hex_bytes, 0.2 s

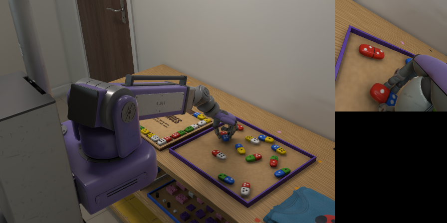R 183 852 1293, 0 100 0, 99 0 17, 24, tips 15 25 122, 24 64 123, 6 64 122, -8 29 72, -17 31 63. Base. Camera 883, -3 49 87, 100 6 0

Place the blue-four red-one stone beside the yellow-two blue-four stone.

8997C26BB7FF7FB7C5E6E8088027F48008008008008008008027F77E38048037DC800800800
